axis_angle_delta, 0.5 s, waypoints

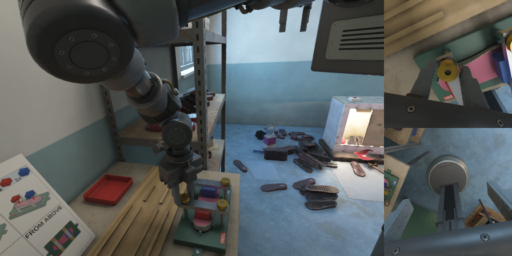R 377 -88 537, 0 0 -100, 0 -100 0, 110. L 254 466 102, 0 0 -100, 18 -98 0, 36. Base. Camera -138 632 488, 82 -43 -38, -48 -87 -6

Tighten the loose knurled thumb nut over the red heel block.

right position: 0.0 0.0 0.0
left position: 0.0 0.0 0.0; rotation: 0.00 0.00 -1.00 18.6; gripper: 1.9
base: 0.0 0.0 0.0
